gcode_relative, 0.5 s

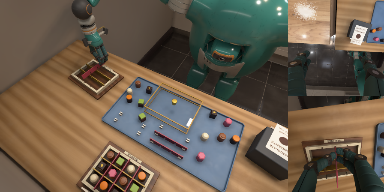R 398 -478 72, 2 13 -99, 12 98 13, 0, tips 0 -7 145, 12 7 146, -12 7 146. L 341 440 295, 0 0 -100, 0 -100 0, 126, tips 0 75 145, 12 -74 147, -12 -74 147. Base. Camera 816 25 614, -51 -32 -80, -52 85 -1

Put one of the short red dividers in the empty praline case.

T1 G91 G1 X4.5 Y1.3 Z-6.2 A0.5 B-0.5 C0.5 S0.0
